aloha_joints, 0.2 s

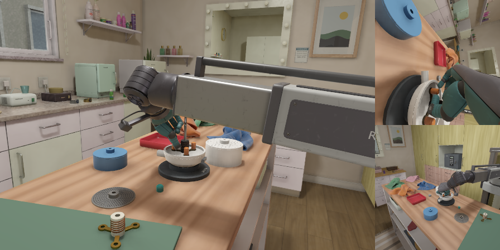R joints 4 95 155 -49 -90 34, 668 -192 71, -45 -35 -82, 61 -79 0, 6, tips 17 30 104, 18 65 105, 6 36 87, -8 31 78, -18 32 71. Torso joints 554. Base. Camera 368 434 284, 39 -90 -22, -92 -40 3
[0.067, 1.664, 0.155, -0.852, -1.573, 0.589, 0.06, 0.017, 0.030, 0.104, 0.018, 0.065, 0.105, 0.006, 0.036, 0.087, -0.008, 0.031, 0.078, -0.018, 0.032, 0.071, 0.554, 0.000, 0.000, 0.000]

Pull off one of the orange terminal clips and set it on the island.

[0.067, 1.655, 0.154, -0.850, -1.565, 0.596, 0.02, 0.017, 0.031, 0.104, 0.019, 0.060, 0.104, 0.006, 0.036, 0.086, -0.009, 0.031, 0.078, -0.018, 0.032, 0.071, 0.554, 0.000, 0.000, 0.000]
